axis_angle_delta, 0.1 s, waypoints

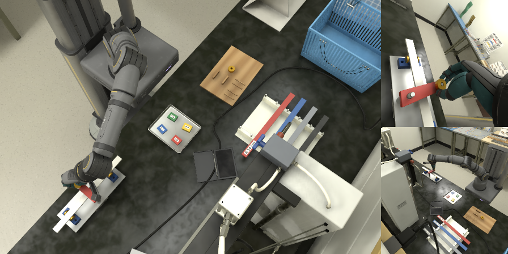R 280 -460 55, 0 1 -100, -82 -57 -1, 22, tips 8 23 104, 19 58 105, 4 56 105. Base. Camera 726 -456 1222, -23 29 -93, 79 61 0

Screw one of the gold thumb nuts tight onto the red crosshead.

position: 0.1 -0.1 0.1; rotation: -0.03 -0.01 1.00 14.6; gripper: 2.3; thumb: 0.1 -0.1 0.0; index: 0.0 0.2 0.0; middle: 0.0 0.1 0.0
base: 0.1 0.1 0.0
